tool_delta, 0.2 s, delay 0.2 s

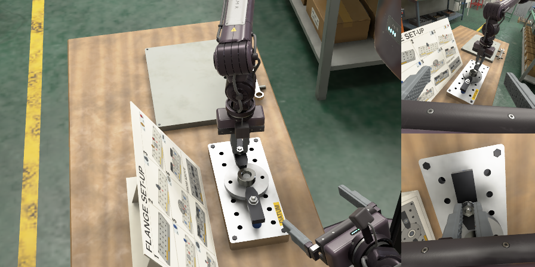R 57 1141 1077, 0 100 0, 100 0 8, 16. L 171 868 667, -46 28 84, 85 -13 51, 110. Base. Camera 1208, -3 71 70, 100 4 0

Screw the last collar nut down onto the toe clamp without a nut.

R500501501500500608484 L500500500500500500500 B500500500
